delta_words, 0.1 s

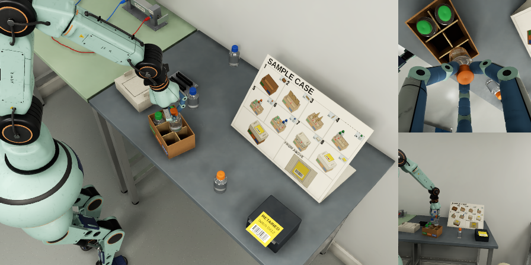R -95 1029 848, 20 97 10, 84 -12 -53, 20, tips 0 -17 146, 15 8 145, -17 9 145. Base. Camera 1217, -1 80 60, 100 1 0

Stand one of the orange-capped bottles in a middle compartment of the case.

R left 28 down 9 away 14 tipnear 1 ccw 3 tipleft 2 close 15t500516492i484490490m518487488 B500500500
